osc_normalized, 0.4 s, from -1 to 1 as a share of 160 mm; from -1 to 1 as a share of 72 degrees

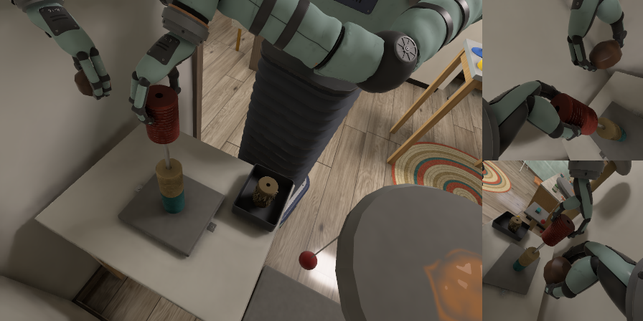R 616 -175 378, 0 0 -100, 9 100 0, 45, tips 13 10 104, 18 68 105, 3 67 106. L 574 -56 381, 0 0 -100, -100 -7 0, 51, tips 13 -7 104, 18 -71 105, 3 -70 106. Base. Camera 766 217 672, -54 -28 -79, -62 77 15

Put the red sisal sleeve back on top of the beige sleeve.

[0.000, 0.000, 0.000, 0.000, 0.000, 0.000, 0.27, 0.000, 0.000, 0.000, 0.000, 0.000, 0.000, 0.000, 0.000, 0.000, 0.005, 0.009, -0.090, 0.000, 0.000, 0.000, 0.12, -0.005, -0.006, -0.007, 0.004, 0.004, -0.001, -0.004, 0.003, -0.001, 0.000, 0.000, 0.000]
